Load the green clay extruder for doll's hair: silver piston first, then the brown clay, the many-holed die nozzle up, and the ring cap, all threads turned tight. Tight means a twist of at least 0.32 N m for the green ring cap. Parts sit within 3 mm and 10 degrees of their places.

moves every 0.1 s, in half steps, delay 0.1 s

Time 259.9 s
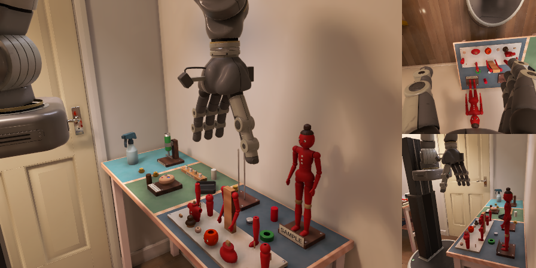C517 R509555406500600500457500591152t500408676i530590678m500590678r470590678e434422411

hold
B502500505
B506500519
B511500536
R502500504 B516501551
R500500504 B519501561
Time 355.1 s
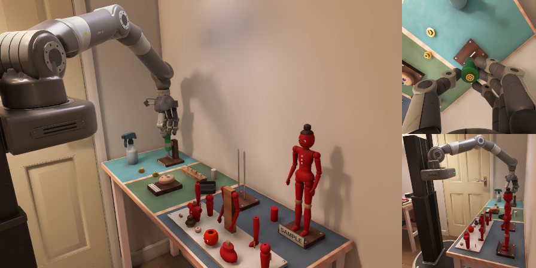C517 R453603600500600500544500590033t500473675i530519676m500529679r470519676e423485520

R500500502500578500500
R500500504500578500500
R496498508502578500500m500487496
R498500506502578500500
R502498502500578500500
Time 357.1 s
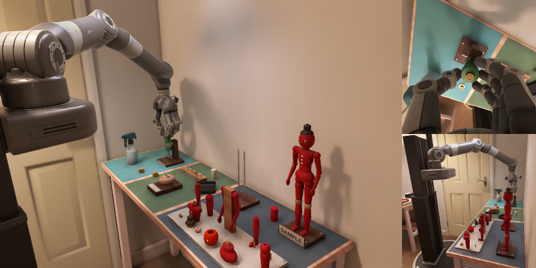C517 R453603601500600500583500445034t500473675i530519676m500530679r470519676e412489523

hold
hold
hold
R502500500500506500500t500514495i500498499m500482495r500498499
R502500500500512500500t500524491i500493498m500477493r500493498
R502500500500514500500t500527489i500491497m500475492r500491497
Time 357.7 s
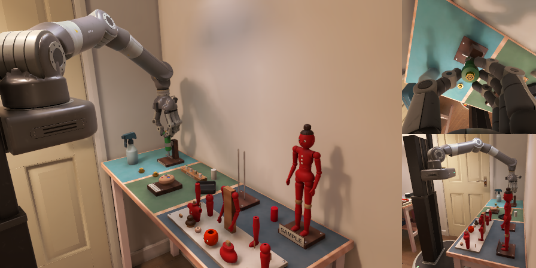C517 R453603601500600500582500443033t500474675i530517675m500530679r470517675e412489523

R502500500500514500500t500527489
R504500500500514500500t500527489i500495498m500472491r500495498
R506500498500514500500m500470491
R506498498500510500500m500470490r500499500
R508498498500508500500
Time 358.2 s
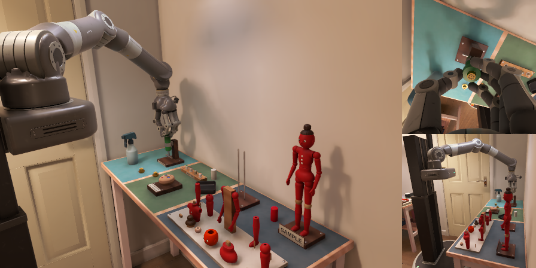C517 R452603601500600500576500435032t500477675i530511674m500532679r470509673e411490523

hold
R508498498502506500500
R508498498502508500500
hold
R508498498500506500500
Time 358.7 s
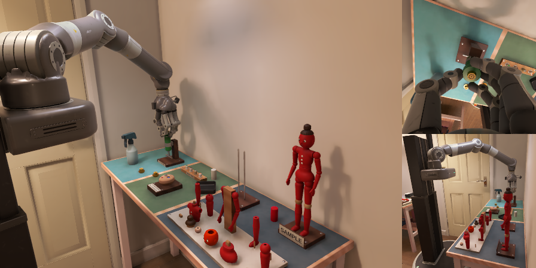C517 R452603601500600500573500432032t500477675i530511673m500532679r470509673e410490523

R508498498500508500500
R510498498500508500500
R510498498500506500500
R510498498500506498500
R510498496500508498500
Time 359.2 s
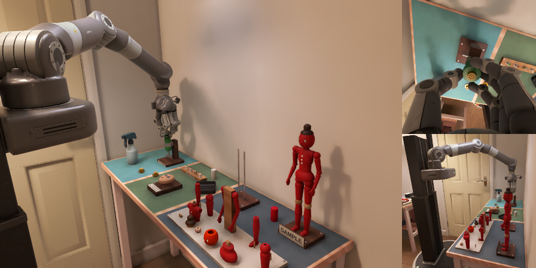C517 R452603601500600500570500429032t500477675i530510673m500532679r470509673e410490523

R510498496502508500500
R510498496502508500500
R502500498500500500500
hold
Rt500524490i500499500m500468489
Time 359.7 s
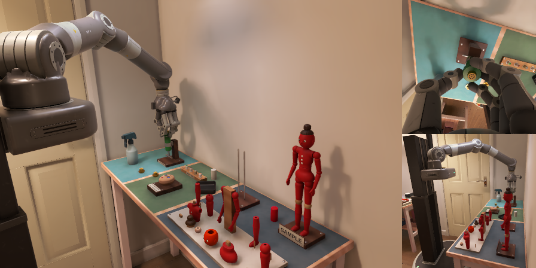C517 R452603601500600500570500428032t500477675i530510673m500532679r470509673e410490523

R502500498500502500500
hold
Rt500517494i500499500m500477494
Rt500505499i500499500m500493499
Rt500499500i500501500m500501500r500501500
R502500498t500498500i500503500m500502500r500503500
Rt500497499i500504500m500503499r500504500
Rt500496500i500507501m500504500r500507501
Rt500486500i500520503m500511499r500520503
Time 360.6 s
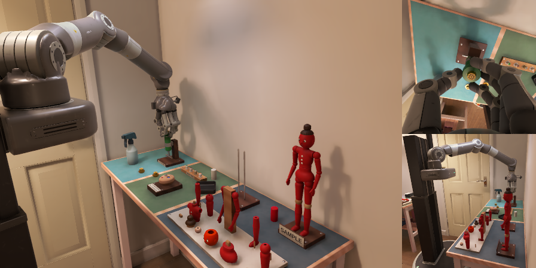C517 R452603601500600500569500428038t500473675i530511673m500535679r470512673e410490523

Rt500480500i500533504m500514499r500526504
Rt500484500i500536503m500509499r500524503
R500498502i500518502m500502499r500515502
Ri500504501m500496500r500508501
hold
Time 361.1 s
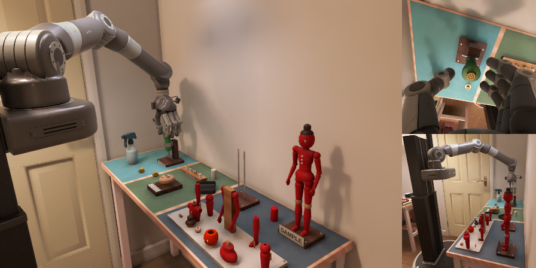C517 R452603601500600500569500428068t500456676i530547678m500546678r470540678e410490523

Ri500497500
Rm500499500
hold
R500498500
R500494500
R500480498
R498462496
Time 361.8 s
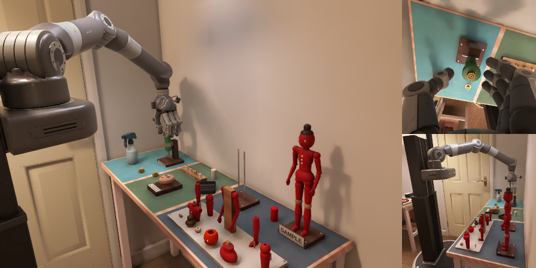C517 R452602601500600500569500428065t500455675i530544678m500543678r470543678e410489523

R496436490
R493418480
R488416463
R486428453
R486452455
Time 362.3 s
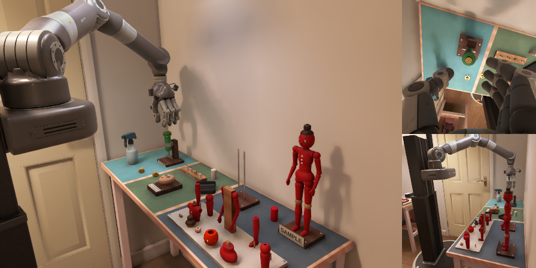C517 R450584595500600500569500428065t500455675i530544678m500543678r470543678e404469517

R489474466
R493490482
R498498494
hold
hold
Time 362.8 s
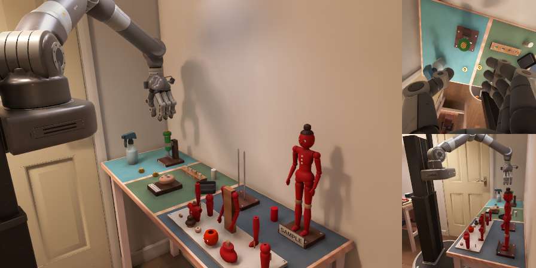C517 R448578589500600500569500428065t500455675i530544678m500543678r470543678e402464514

hold
hold
hold
hold
hold
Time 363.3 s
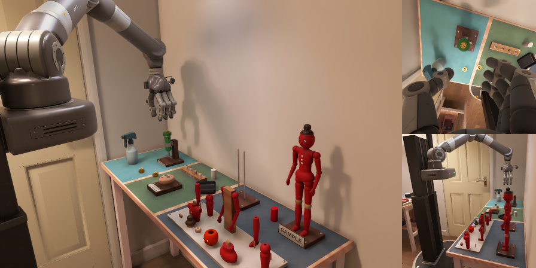C517 R448579589500600500569500428065t500455675i530544678m500543678r470543678e402464515

hold
hold
hold
hold
hold
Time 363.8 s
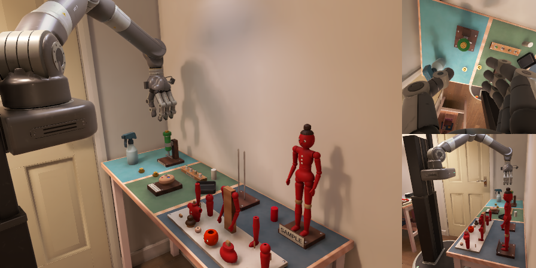C517 R448579589500600500569500428065t500455675i530544678m500543678r470543678e402464515

done
